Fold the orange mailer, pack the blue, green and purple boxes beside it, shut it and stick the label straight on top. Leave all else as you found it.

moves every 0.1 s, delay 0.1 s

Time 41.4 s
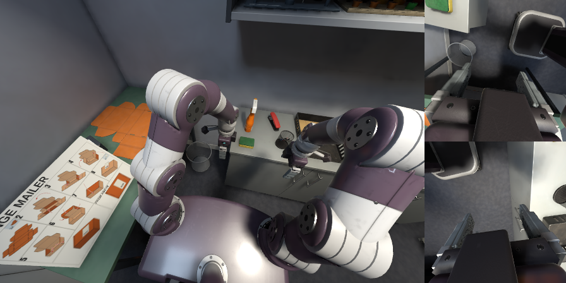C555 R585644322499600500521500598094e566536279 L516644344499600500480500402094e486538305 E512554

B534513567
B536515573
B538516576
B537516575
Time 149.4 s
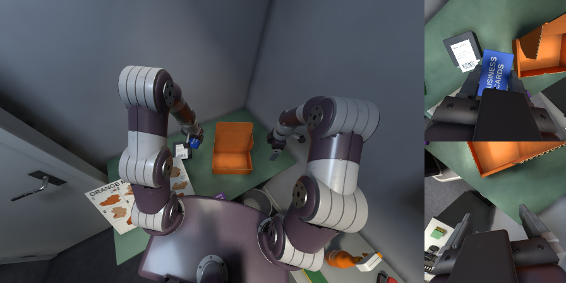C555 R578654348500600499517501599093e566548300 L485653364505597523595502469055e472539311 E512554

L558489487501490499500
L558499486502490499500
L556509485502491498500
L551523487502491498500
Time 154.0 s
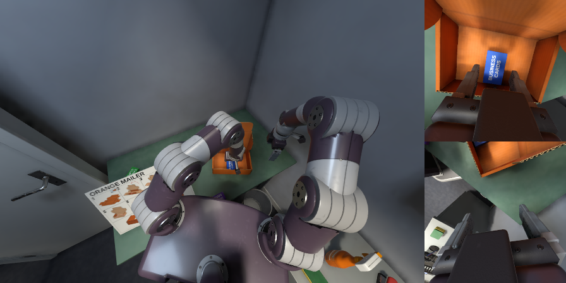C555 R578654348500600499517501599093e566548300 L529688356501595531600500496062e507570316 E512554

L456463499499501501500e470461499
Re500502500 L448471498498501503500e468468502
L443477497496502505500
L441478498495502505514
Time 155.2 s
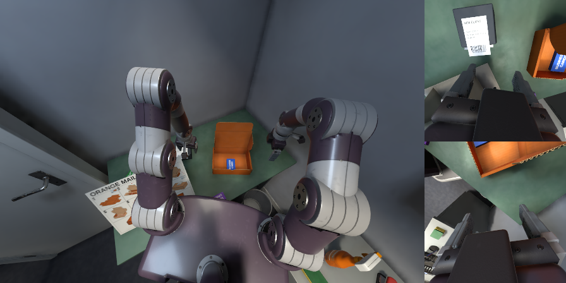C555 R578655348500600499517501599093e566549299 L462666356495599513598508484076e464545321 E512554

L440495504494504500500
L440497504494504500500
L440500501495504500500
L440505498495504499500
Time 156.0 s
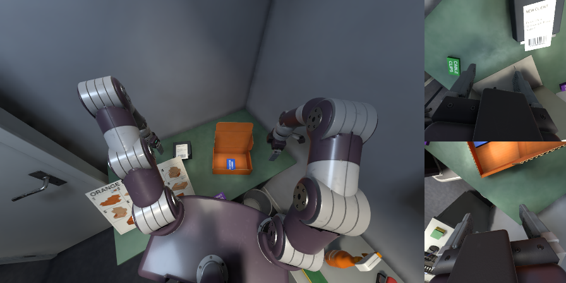C555 R578655348500600499517501599093e567549299 L416672354501600500596499473076e433554323 E512554

L450528484
L450528484
L449528484
L449528483
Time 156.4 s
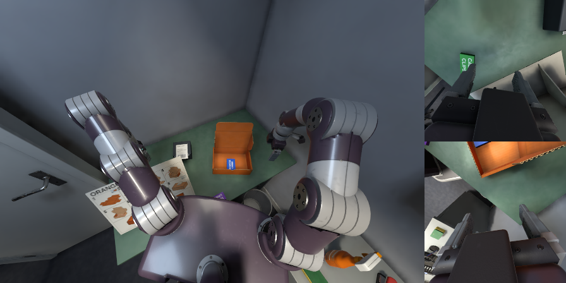C555 R578655348500600499517501599093e567549299 L398683349501600500596499473076e421562323 E512554

L450528483500500502500
L452527484
L460522486
L471515490
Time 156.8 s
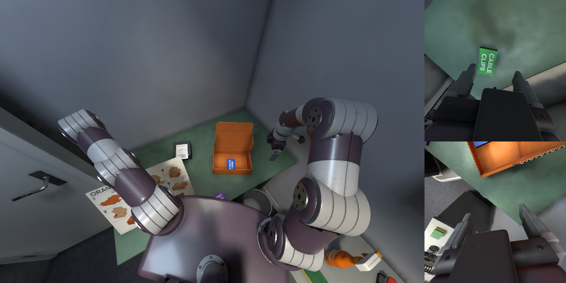C555 R579655348500600499517501599093e567549299 L378694343501600500596499473076e407576319 E512554

L484508494
L494503497500500501500
hold
hold
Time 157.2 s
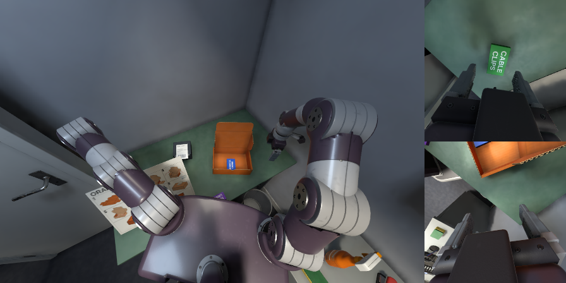C555 R579655348500600499517501599093e567550299 L372698341500600500596500473076e402582317 E512554

hold
hold
L502498499
hold
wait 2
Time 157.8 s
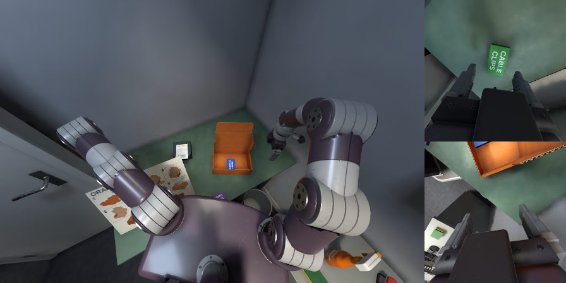C555 R579655348500600499517501599093e567550299 L373698341500600500596500473076e403581317 E512554

L502510498
L504521496
L504527496
L502526498
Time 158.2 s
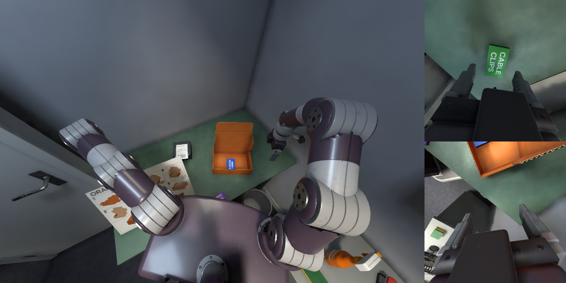C555 R579655348500600499517501599093e567549299 L373703341500600500596500473076e401587318 E512554

L501524498
L501520498
L501513499
L501508499500501501467
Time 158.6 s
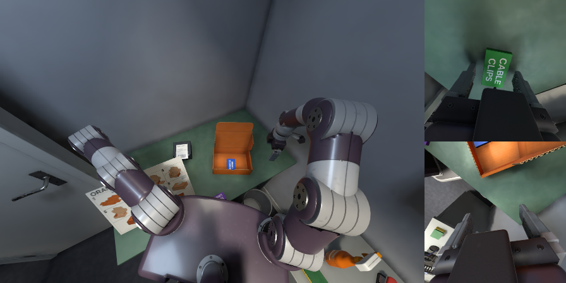C555 R579655348500600499517501599093e567550299 L374713340501600500596499473076e400595319 E512554

L500503500
L501501499500500500500
hold
hold
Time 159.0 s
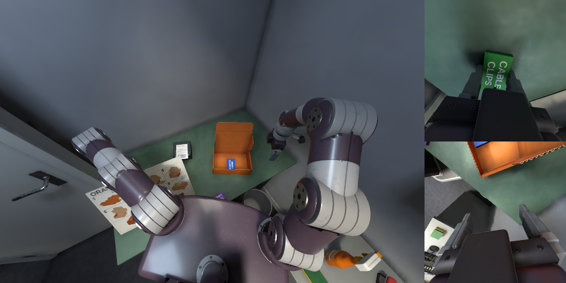C555 R579655348500600499517501599093e567550299 L374715340500600500596500472048e400596319 E512554

L501500499501500500493
hold
L500500499500500500504
hold
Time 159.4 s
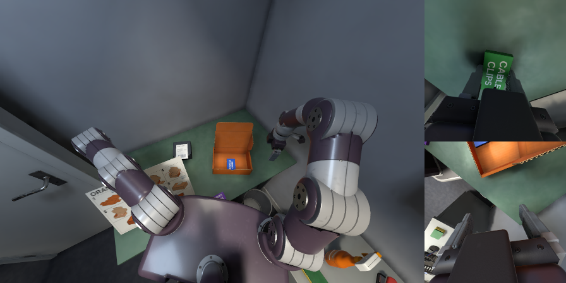C555 R578655348500600499517501599093e567550299 L374715340500600500596500472048e400596320 E512554

hold
L501484499
L504468500
L516458505
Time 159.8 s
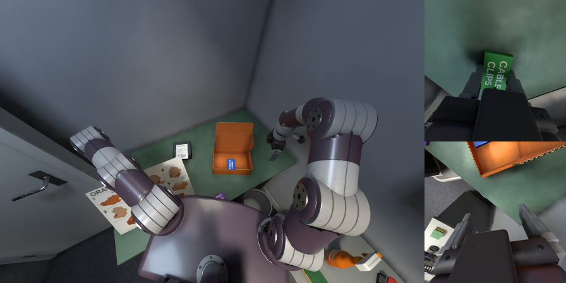C555 R579655348500600499517501599093e567549299 L374709340500600500596500472048e401590319 E512554

L530458510
L540463514
L546468516500500499500
L547472517
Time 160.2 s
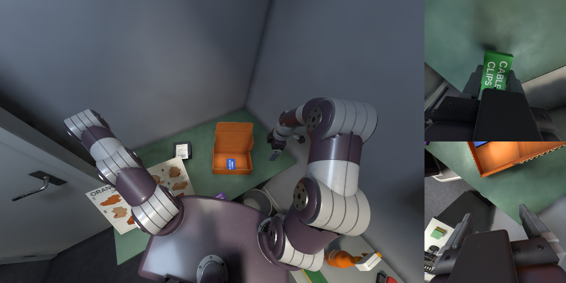C555 R579655348500600499517501599093e567550299 L388694346499600500596501472048e411574323 E512554

L548472517
L548473517
L549472517
L549472517500498499500
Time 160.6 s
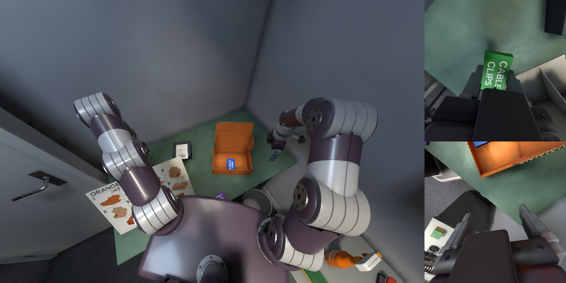C555 R578655348500600499517501599093e567549299 L408683353499600500596501472048e426563326 E512554

L548472517500497499500
L548472517500496499500
L549473517500496498500
L551476512500497498500
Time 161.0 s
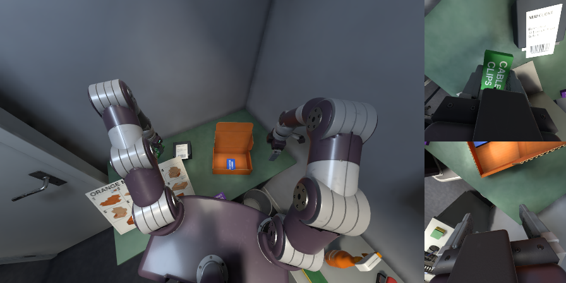C555 R578655348500600499517501599093e567549299 L427672361499600500597501477048e440555327 E512554

L554480507500497499500
L555486499501497499500
L557492491500496499500
L557497485500496499500
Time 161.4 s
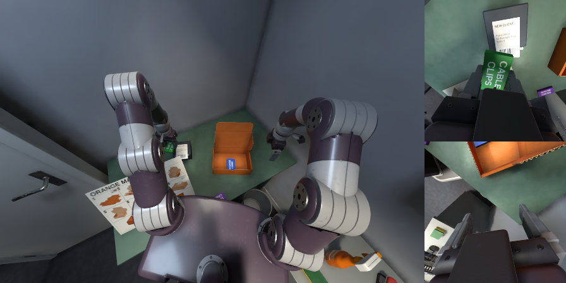C555 R578655348500600499517501599093e567549299 L446667362499600500598501481048e451550325 E512554

L556500482500496499500
L555502481500497498500
L555501481500497498500
L555501480500496498500
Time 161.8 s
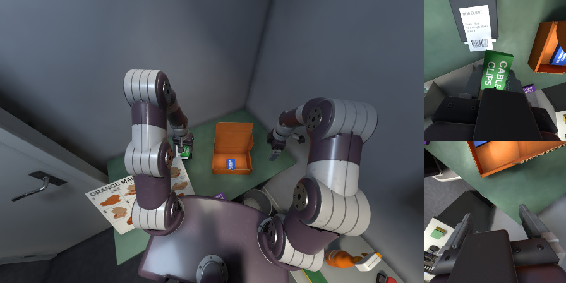C555 R578655348500600499517501599093e566549299 L471667354499600500599501487048e468547323 E512554

L555502481500496499500
L555506484500497499500
L555512488499497499500
L551521496499496498500
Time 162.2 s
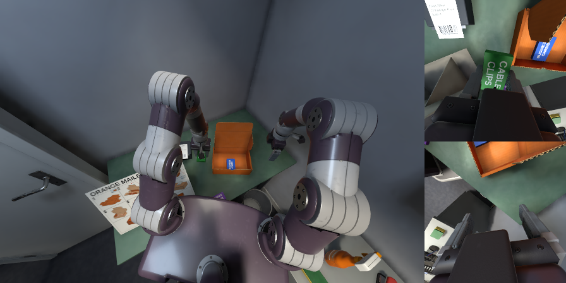C555 R578655348500600499517501599093e566549299 L490669349499600501600501491048e479547321 E512554

L547529503500496498500
L541535510
L537538514
L529532513501499499500
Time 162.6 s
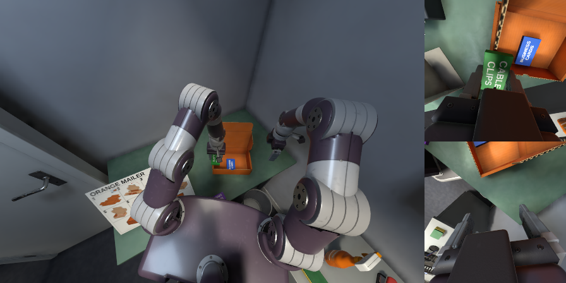C555 R578655348500600500517500599093e566549299 L510684351499600500600501496048e496562327 E512554

L521524510
L510512505
L503503501
L500499499500500499500
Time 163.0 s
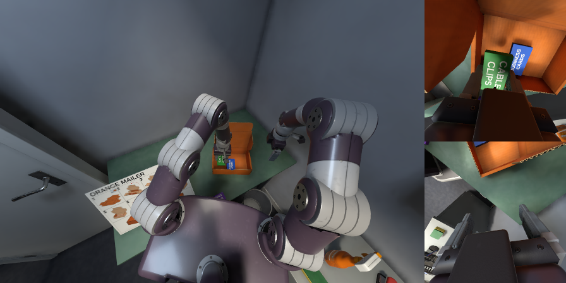C555 R578655348500600499517501599093e566549299 L516690354499600500600501496048e500569329 E512554

hold
hold
hold
hold
hold
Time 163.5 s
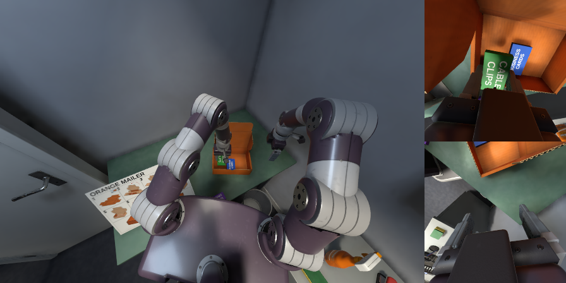C555 R578655348500600499517501599093e566549299 L516690354500600500600500496048e500569329 E512554

L498500499
hold
hold
hold
L500507499
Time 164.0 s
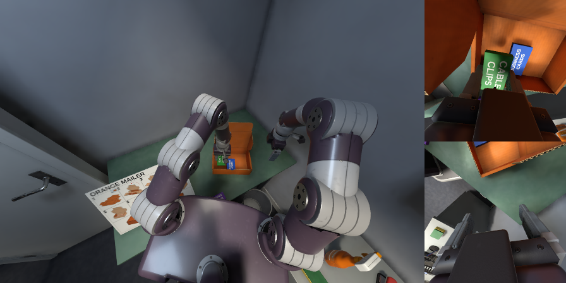C555 R578655348500600499517501599093e566549299 L516691354500600500600500496048e500569329 E512554

L500516499
L499525500
L499528500
L499530499
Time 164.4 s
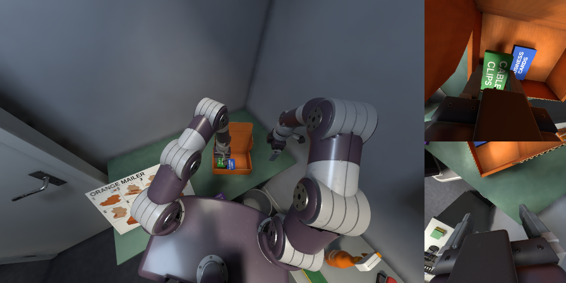C555 R578655348500600499517501599093e566549299 L516700354500600500600500496048e502577332 E512554

L499528499
L499522499
L499517499
L499513499
